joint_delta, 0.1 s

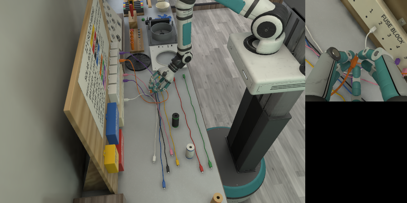R joints 34 63 120 -54 -55 105, 532 -121 133, 74 29 -61, 17 -95 -25, 23, tips 0 -19 147, 18 -6 146, 11 15 146, -11 17 147, -19 -7 147. Torso joints 922. Base. Camera 562 767 1059, -1 -65 -76, -100 8 -5

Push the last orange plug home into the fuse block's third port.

R459513474624505512485t500500500i500500500m500500500r498487495l506513495 B500500500
